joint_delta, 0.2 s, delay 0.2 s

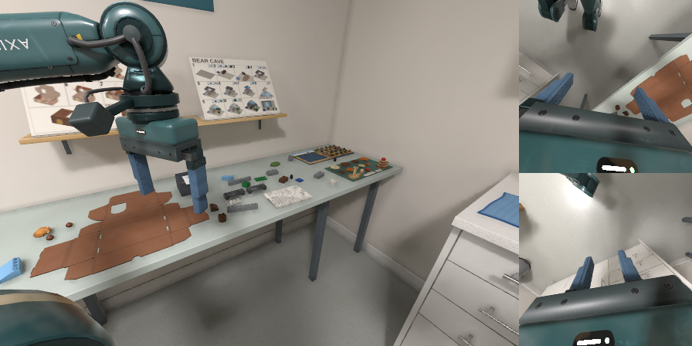R joints 120 68 -103 123 -72 96 -77, 354 -275 195, -1 0 -100, 74 67 0, 45. L joints 0 124 32 119 -45 96 -138, 297 292 320, 0 0 -100, 0 100 0, 110. Torso joints 305. Base. Head 27 25. Camera 112 41 486, 81 41 -42, 45 -89 0

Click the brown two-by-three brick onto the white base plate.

R454529476510442464504500
